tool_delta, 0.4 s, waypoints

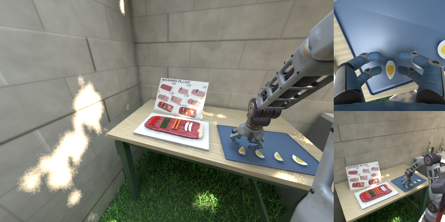R 402 415 441, 18 94 28, 84 0 -54, 34, tips 18 -25 131, 18 25 131, -18 25 131, -18 -25 131. Base. Camera 460, 0 46 89, 100 0 0

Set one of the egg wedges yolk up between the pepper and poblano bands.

R487502527500500500499i500500500m500500500r500500500 B500500500
